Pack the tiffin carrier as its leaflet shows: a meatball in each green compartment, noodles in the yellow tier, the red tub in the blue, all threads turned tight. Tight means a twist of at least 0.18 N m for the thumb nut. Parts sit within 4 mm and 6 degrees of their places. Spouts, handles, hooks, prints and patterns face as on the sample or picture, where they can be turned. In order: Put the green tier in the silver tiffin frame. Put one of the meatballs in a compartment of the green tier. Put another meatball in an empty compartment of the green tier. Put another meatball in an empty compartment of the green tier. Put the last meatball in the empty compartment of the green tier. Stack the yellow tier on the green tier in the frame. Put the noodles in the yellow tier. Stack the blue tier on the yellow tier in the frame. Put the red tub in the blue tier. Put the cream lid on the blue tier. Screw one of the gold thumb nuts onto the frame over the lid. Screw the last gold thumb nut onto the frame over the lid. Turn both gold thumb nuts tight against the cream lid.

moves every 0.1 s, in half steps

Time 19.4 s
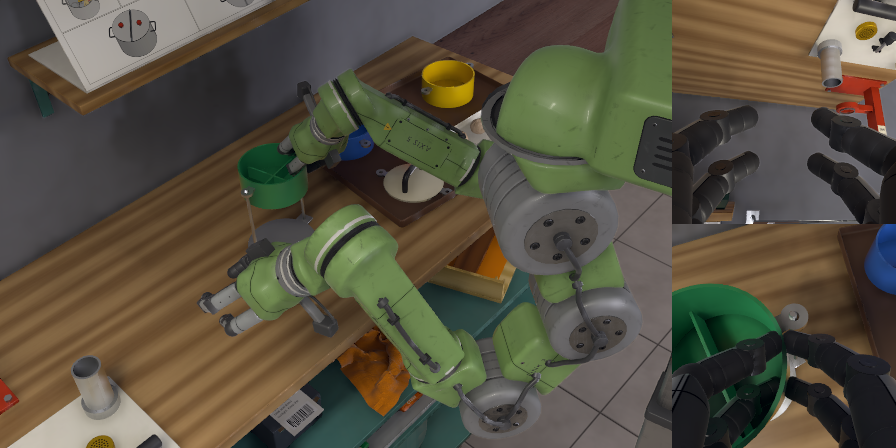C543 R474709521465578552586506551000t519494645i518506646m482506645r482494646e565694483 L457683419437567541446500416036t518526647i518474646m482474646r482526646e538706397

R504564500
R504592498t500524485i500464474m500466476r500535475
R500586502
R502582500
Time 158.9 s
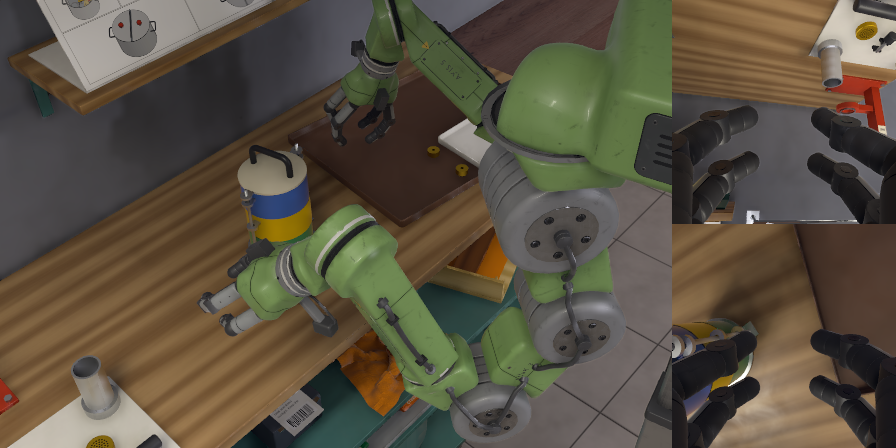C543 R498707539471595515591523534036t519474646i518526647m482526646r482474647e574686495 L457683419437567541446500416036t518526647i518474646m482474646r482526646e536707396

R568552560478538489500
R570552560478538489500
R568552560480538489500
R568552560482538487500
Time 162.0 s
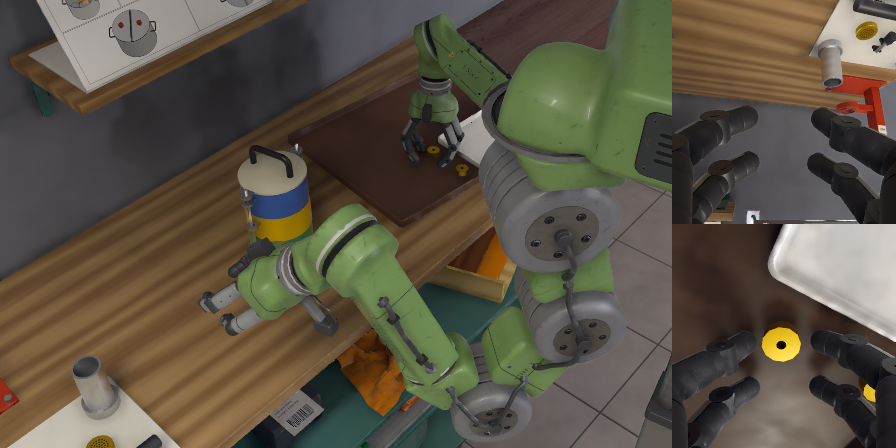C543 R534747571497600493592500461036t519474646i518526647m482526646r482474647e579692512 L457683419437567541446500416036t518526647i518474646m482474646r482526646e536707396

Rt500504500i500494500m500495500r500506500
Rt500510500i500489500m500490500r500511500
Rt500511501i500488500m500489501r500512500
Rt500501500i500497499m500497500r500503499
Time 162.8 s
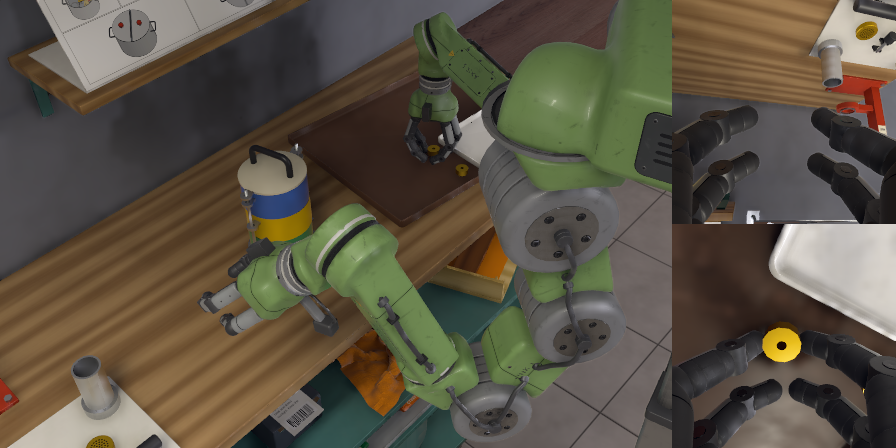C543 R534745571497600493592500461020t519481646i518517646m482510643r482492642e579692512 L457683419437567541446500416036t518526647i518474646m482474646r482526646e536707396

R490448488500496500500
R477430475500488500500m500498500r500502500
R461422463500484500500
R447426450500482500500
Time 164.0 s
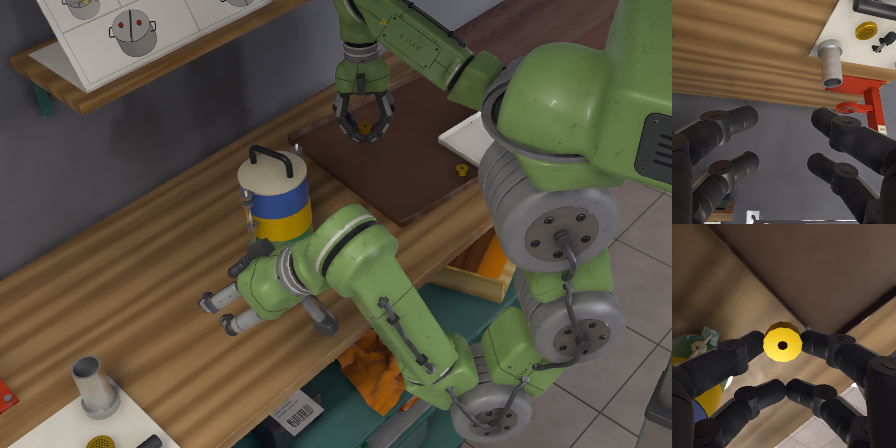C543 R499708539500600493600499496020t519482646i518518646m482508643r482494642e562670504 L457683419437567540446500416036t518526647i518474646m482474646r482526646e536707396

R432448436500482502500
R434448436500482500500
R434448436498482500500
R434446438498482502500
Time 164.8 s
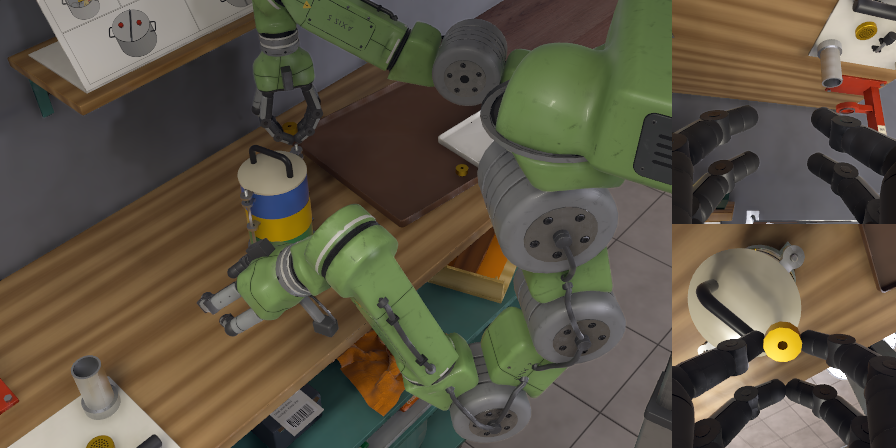C543 R469687511502600493597499523020t519482646i518518646m482508643r482494642e540650497 L457683419437567540446500416036t518526647i518474646m482474646r482526646e536707396

R430476432500482502500
R428496432498482502500
R438526442498484502500
R455560459500490502500
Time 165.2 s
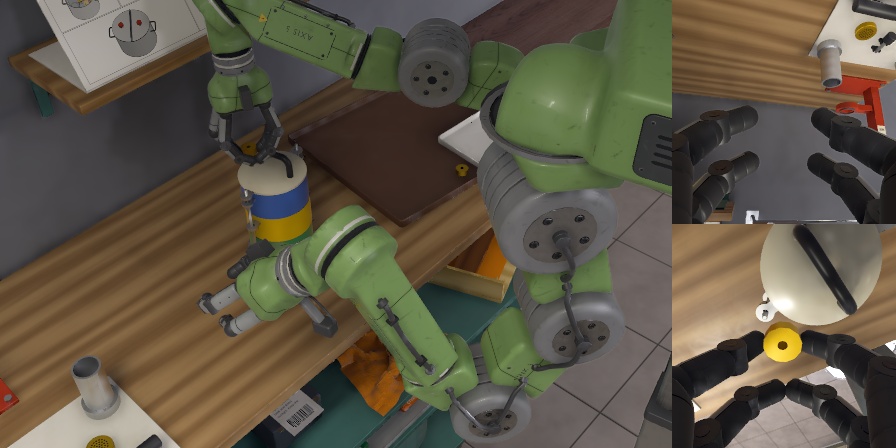C543 R455689498504600493594499535020t519482646i518518646m482508643r482493642e527646491 L457683419437567541446500416036t518526647i518474646m482474646r482526646e536707396

R475572475500494502500
R490560490
R500538500
Re512480500
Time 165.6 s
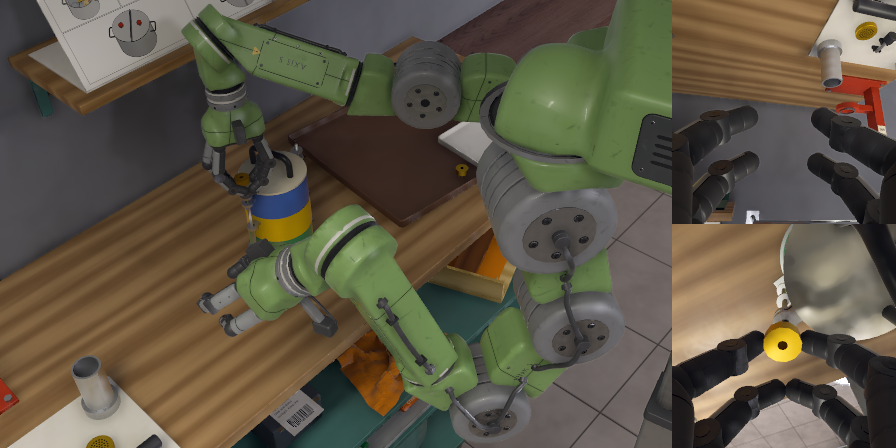C543 R452700495504600493593499537020t519482646i518518646m482508643r482493642e525654490 L457683419437567541446500416036t518526647i518474646m482474646r482526646e536707396

Re512468498
Re510466500
R504500500
Re510466498
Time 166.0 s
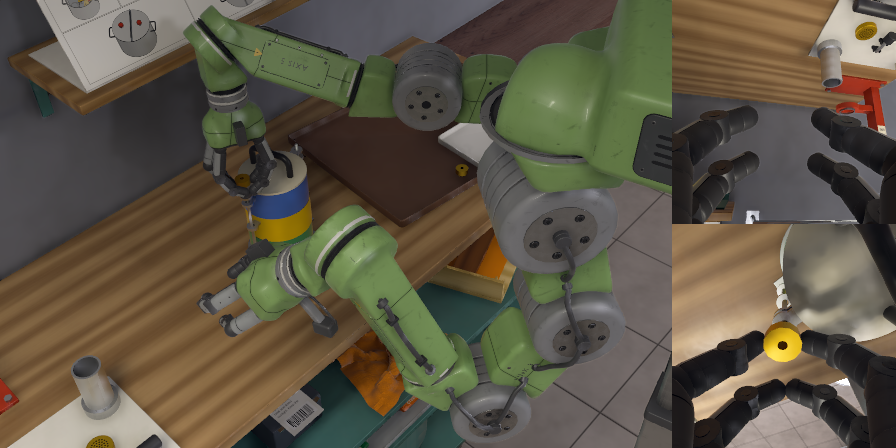C543 R452700495503600493593500537020t519482646i518518646m482508643r482493642e525655490 L457683419437567541446500416036t518526647i518474646m482474646r482526646e536707396

Re510462498
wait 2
R506496504
Re510464500
R506498502
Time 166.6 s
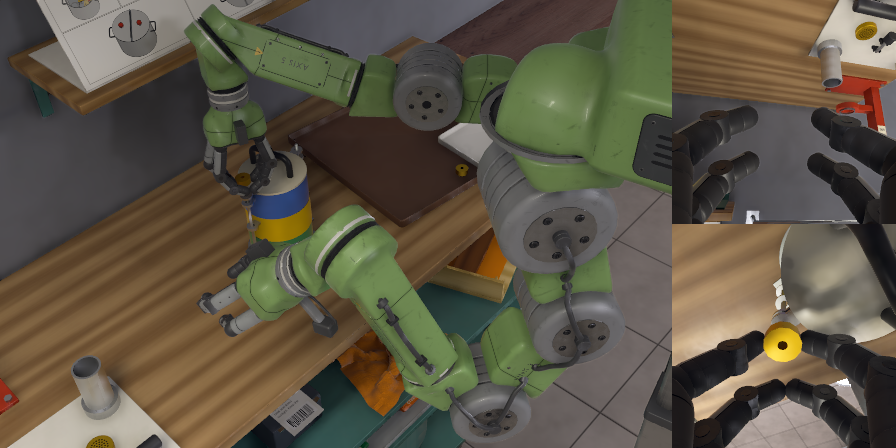C543 R452700496503600493593500537020t519482646i518518646m482508643r482494642e525655490 L457683419437567541446500416036t518526647i518474646m482474646r482526646e536707396

Re510464498
hold
hold
R504502498
R504506498
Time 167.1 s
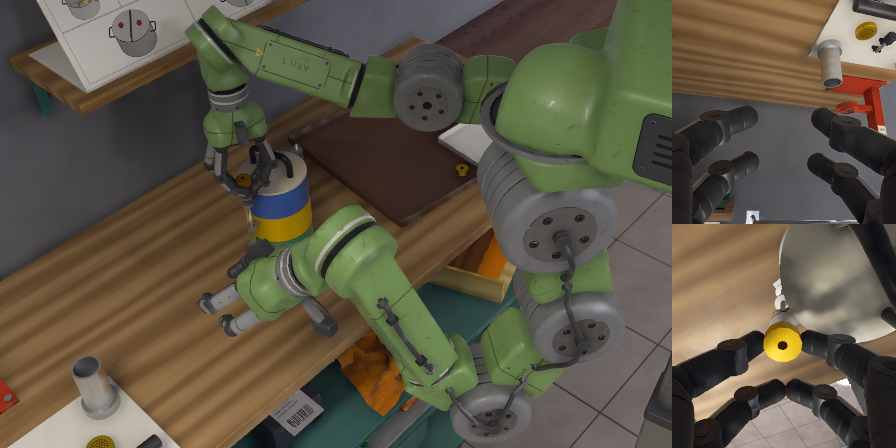C543 R453700496503600493593500537020t519482646i518518646m482508643r482493642e525655490 L457683419437567541446500416036t518526647i518474646m482474646r482526646e536707396

R506508500
R504508500
R504508500
R504506500
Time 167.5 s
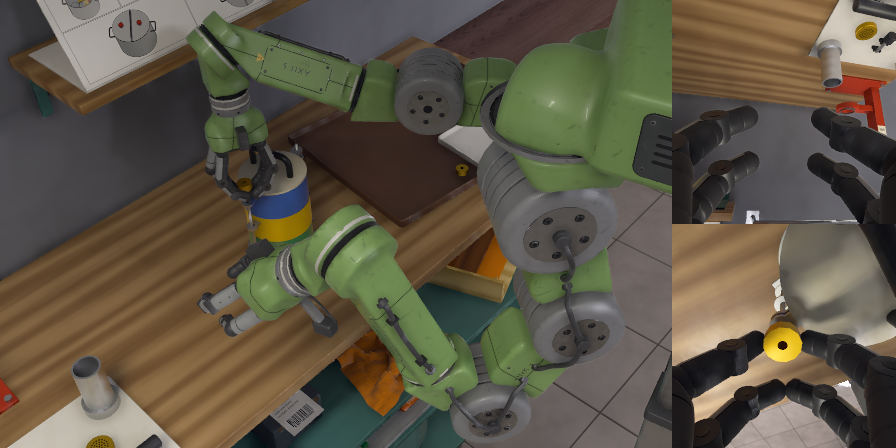C543 R453703496503600493593500537020t519482646i518518646m482508643r482493642e526656490 L457683419437567541446500416036t518526647i518474646m482474646r482526646e536707396

R504506500500500502500
R504506500
R504504502
hold
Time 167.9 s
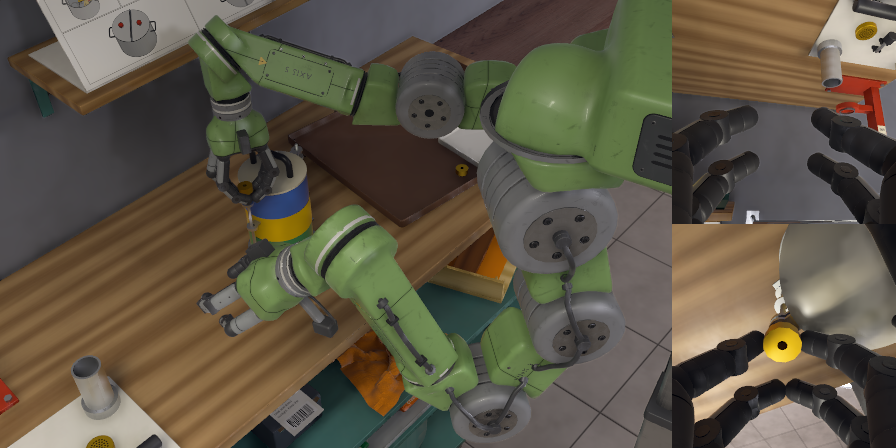C543 R453704496502600493593500537020t519481646i518517646m482508643r482493642e526658490 L457683419437567541446500416036t518526647i518474646m482474646r482526646e536707396

hold
hold
hold
R500498500500528500500
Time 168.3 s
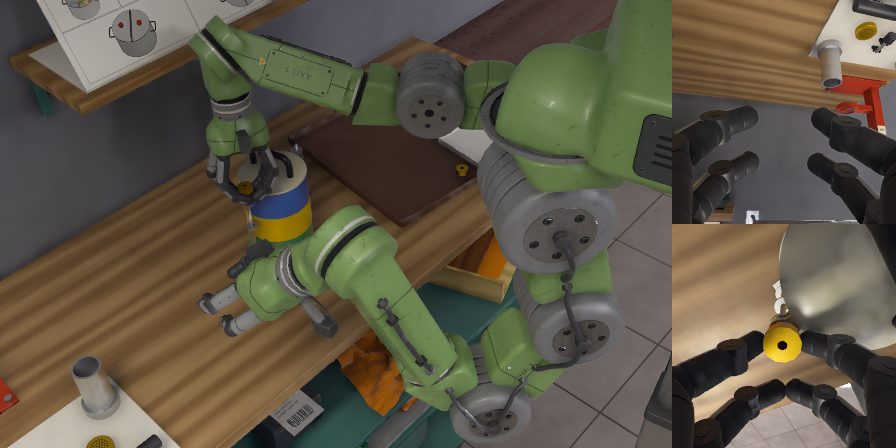C543 R453704496502600493594500535020t519481646i518517646m482508643r482493642e526658490 L457683419437567541446500416036t518526647i518474646m482474646r482526646e536707396

R496498500500558500500
R492498500500584500500
R490498502500602500500
R488498506500612500500
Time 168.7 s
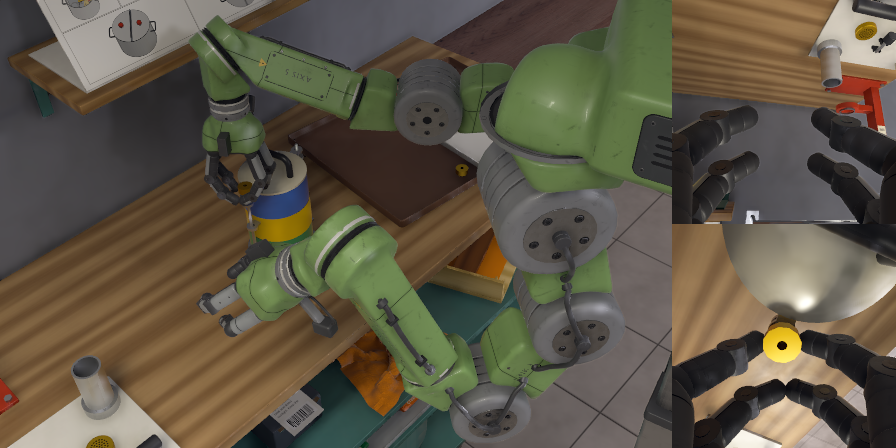C543 R450704495498600493596500471020t519481646i518517646m482508643r482493642e526661490 L457683419437567541446500416036t518526647i518474646m482474646r482526646e536707396

R490498508500614500500t500510497i500489497
R492498510500612500500
R494498512500612500500
R498498514500612500500
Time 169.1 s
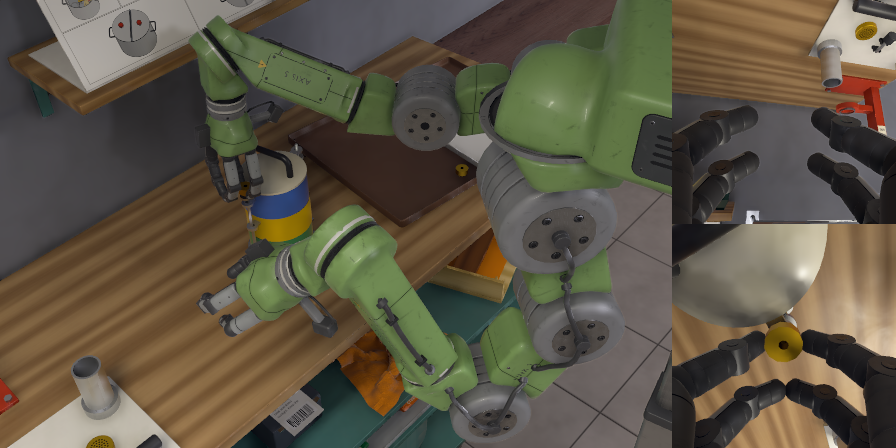C543 R447704498493600497543500410020t519482646i518518647m482508643r482493642e525663490 L457683419437567541446500416036t518526647i518474646m482474646r482526646e536707396

R502498516500612500500
R504498516500614500500
R506498516500614500500
R510498514500612500500
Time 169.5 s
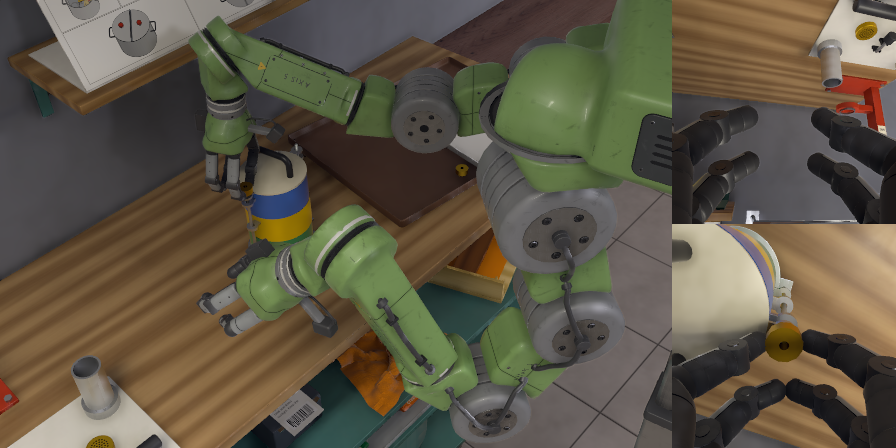C543 R447704501493600503463500407020t519483646i518519647m482508643r482493642e525664490 L457683419437567541446500416036t518526647i518474646m482474646r482526646e536707396

R512498512500612500500
R516496510500612500500
R518496509500612500500
R518498505500612500500
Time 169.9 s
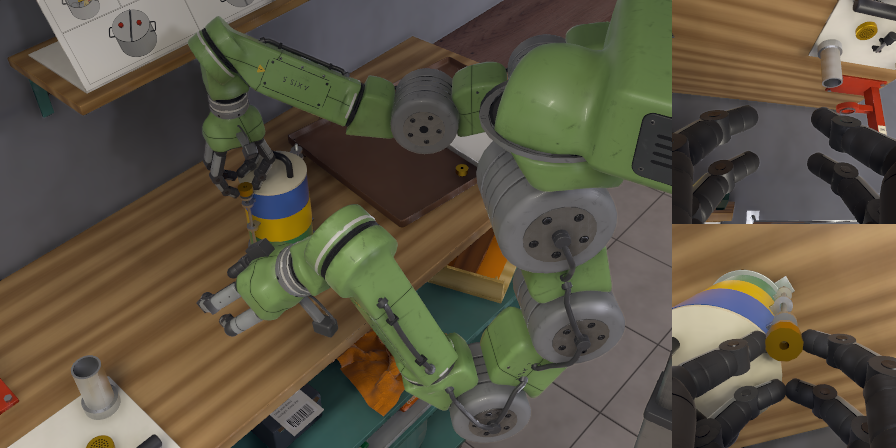C543 R449704504497600507407500465020t519483646i518518647m482508643r482493642e524665490 L457683419437567541446500416036t518526647i518474646m482474646r482526646e536707396

R518496503500612500500t500508497i500487496
R520496501500612502500
R518498497500612502500
R518498493500612500500
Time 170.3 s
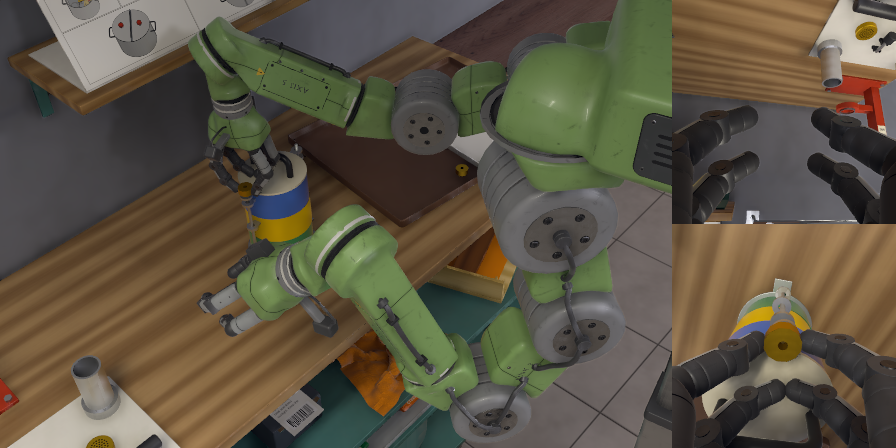C543 R453704504503600507411499545020t518482646i518518647m482508643r482493642e524665489 L457683419437567541446500416036t518526647i518474646m482474646r482526646e536707396

R516496490498610500500
R512498490498594500500
R510496492500572500500
R506496496500542500500
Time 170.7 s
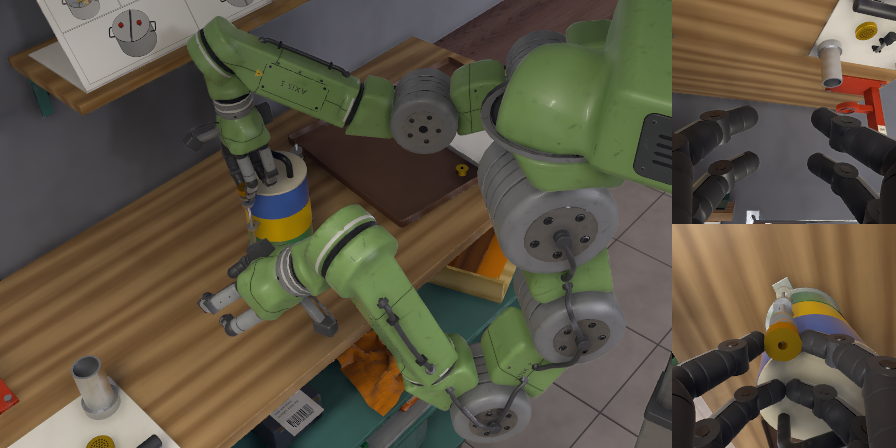C543 R455704502506600504453500588020t518482646i518518647m482508643r482493642e524665490 L457683419437567541446500416036t518526647i518474646m482474646r482526646e536707396

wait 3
Rt500505498i500494498
Rt500501500i500499500m500499500r500501500
Rt500499500i500501500m500501500r500499500
Rt500499500i500502500m500502500r500498500
Rt500498500i500502500m500503500r500497500
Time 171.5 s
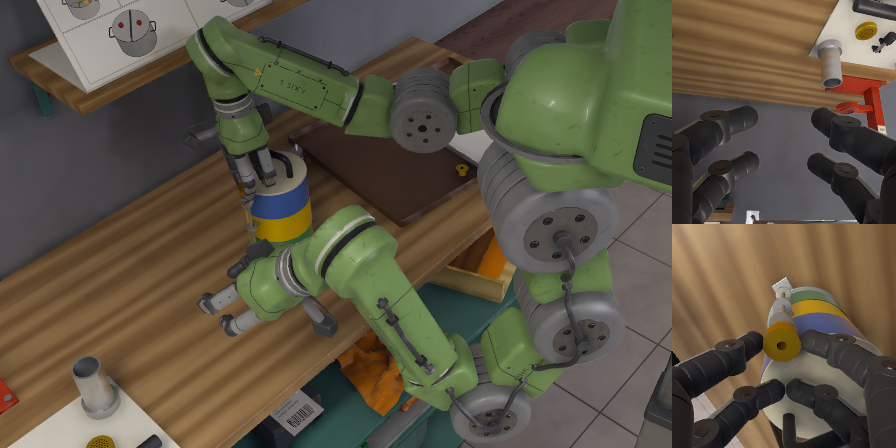C543 R455704502507600503456500590024t518479647i518519647m482509643r482492643e524665490 L457683419437567541446500416036t518526647i518474646m482474646r482526646e536707396

Rt500498499i500503499m500504500r500496500
Rt500494500i500506500m500511502r500488502
Rt500496500m500512503r500487503
Ri500504500m500511503r500488503
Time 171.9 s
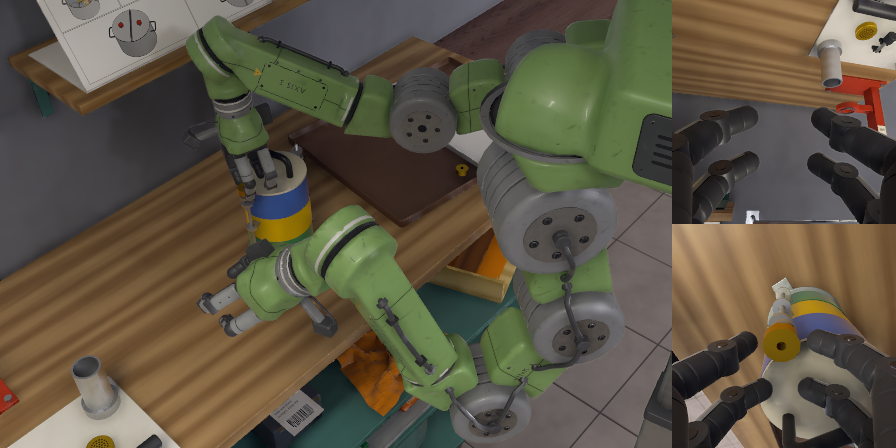C543 R455704502507600503456500590033t518475647i518524647m482519645r482481645e524665490 L457683419437567541446500416036t518526647i518474646m482474646r482526646e536707396

R506498500m500507502r500492502
R504496502500484500500m500504501
R500490504500458500500
R496486506500428500500
